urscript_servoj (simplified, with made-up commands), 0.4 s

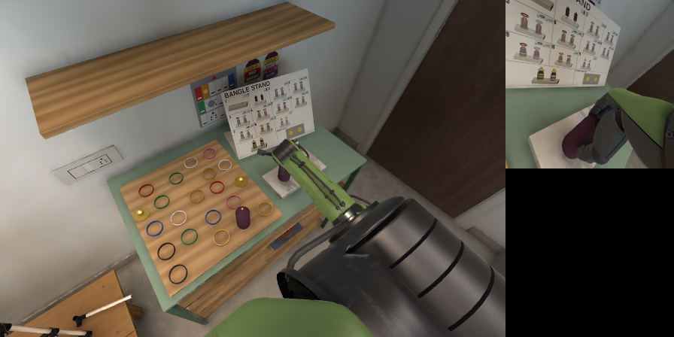R joints 6 32 80 -68 62, 476 -474 111, 0 0 -100, 50 -87 0, 43, tips 15 16 124, 21 74 126, 4 74 125, -12 67 122. Torso joints 860. Base. Head -37 53. Camera 110 -45 827, 48 -36 -80, -60 -80 0
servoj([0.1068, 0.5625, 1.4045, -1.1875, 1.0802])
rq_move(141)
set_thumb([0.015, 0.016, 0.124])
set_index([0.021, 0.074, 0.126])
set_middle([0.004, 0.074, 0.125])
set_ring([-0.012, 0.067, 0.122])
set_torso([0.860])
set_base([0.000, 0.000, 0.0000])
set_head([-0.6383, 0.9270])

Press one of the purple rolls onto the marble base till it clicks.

servoj([0.1066, 0.5487, 1.3502, -1.1090, 1.0383])
rq_move(181)
set_thumb([0.018, 0.054, 0.112])
set_index([0.020, 0.051, 0.119])
set_middle([0.005, 0.059, 0.120])
set_base([0.000, 0.000, -0.0001])
